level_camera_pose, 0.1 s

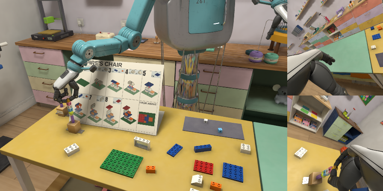R -321 433 735, 1 100 -1, -84 0 -54, 2, tips 17 34 106, 18 58 107, 7 44 65. L 558 231 862, 0 100 0, -32 0 95, 96, tips 15 12 123, 21 -106 124, 4 -106 125. Base. Camera 580, -1 49 87, 100 2 0
R420608434501600499416500446002t500500500i500500500m500500500 L640558465500600500468500595096t500500500i500500500m500500500 B500500500

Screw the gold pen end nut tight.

R420608434501600500400501494000t501505498i501493497m500501498
